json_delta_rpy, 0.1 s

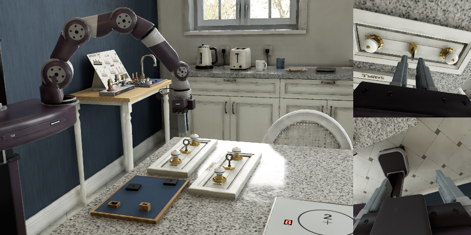R 289 -318 286, 0 0 -100, 0 -100 0, 94. L 396 484 118, 2 3 -100, -17 98 3, 20. Base. Camera 1188 -900 551, -50 84 -24, 86 50 -3

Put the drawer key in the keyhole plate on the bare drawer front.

{"right": {"position": {"x": -0.3, "y": -0.1, "z": 0.1}}, "left": {"position": {"x": -9.0, "y": -8.8, "z": 12.4}, "rotation": {"roll": 1.6, "pitch": -2.2, "yaw": -0.1}}}
